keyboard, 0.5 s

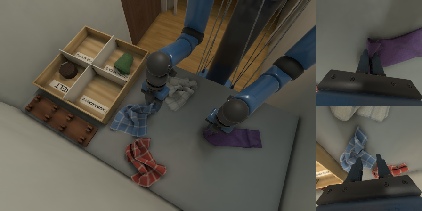R -46 615 252, -13 97 -20, 82 -1 -57, 39. L 209 692 174, -4 100 3, 77 5 -64, 11. Base. Camera 731, -4 93 37, 100 4 0

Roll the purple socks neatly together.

L> d16 r15 s10 i6 q8 j9 x6
